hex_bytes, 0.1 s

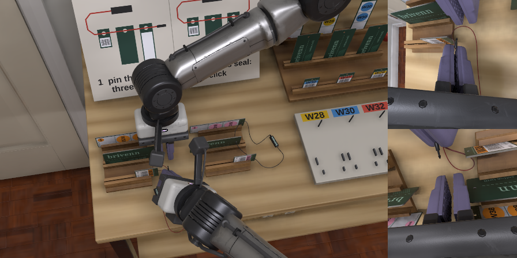R -45 840 389, 5 96 -27, -99 0 -17, 8. L -38 821 315, -45 64 62, 83 55 5, 2. Base. Camera 884, 1 89 46, 100 -2 0

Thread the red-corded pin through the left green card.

802872803800800800E807B38058387E3817799FFF800800800
